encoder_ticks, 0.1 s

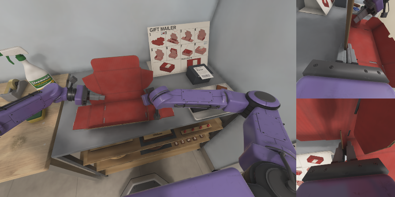R joints 76 48 94 124 -116 -85 95, 530 -96 47, 66 15 -73, -21 98 1, 12. L joints 89 50 72 78 8 -68 97, 576 137 60, 1 -93 -37, -100 0 -5, 6. Torso joints 678. Base. Head -12 51. Camera 124 -16 548, 61 -13 -78, -21 -98 0
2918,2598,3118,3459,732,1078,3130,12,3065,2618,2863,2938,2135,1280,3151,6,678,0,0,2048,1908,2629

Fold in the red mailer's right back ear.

2931,2522,3108,3450,775,910,3354,19,3065,2619,2863,2940,2133,1284,3147,5,678,0,0,2048,1910,2629
